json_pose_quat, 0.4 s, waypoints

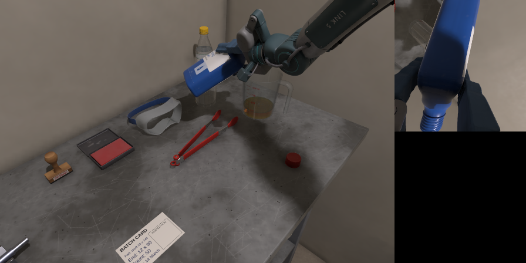R 830 -308 234, 95 -15 -28, 32 35 88, 63. Camera 357 268 548, 55 -54 -63, -72 -70 -3
{"arm": {"position": [0.830, -0.308, 0.234], "rotation": [0.525, 0.490, 0.633, 0.289], "gripper": 0.063}}

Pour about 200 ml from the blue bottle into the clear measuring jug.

{"arm": {"position": [0.806, -0.267, 0.233], "rotation": [0.504, 0.394, 0.722, 0.265], "gripper": 0.054}}
